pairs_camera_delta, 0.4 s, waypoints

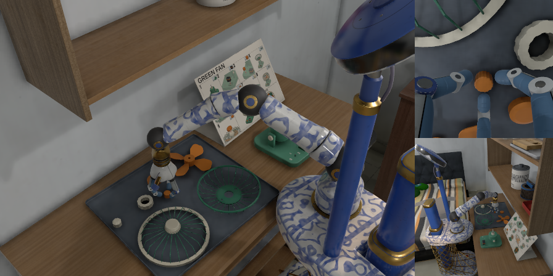R -145 193 1573, 5 76 65, -74 -41 54, 33, tips 0 -25 146, 22 13 145, -21 12 146. Base. Camera 1190, -4 -76 -65

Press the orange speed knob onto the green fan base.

position x=+0 y=+2 z=+2 grip=-4 thumb thumb_x=+0 thumb_y=+3 thumb_z=+1 index index_x=-2 index_y=-1 index_z=+1 middle middle_x=+2 middle_y=-1 middle_z=+1 | base forward=+0 left=+0 turn_left=+0.0
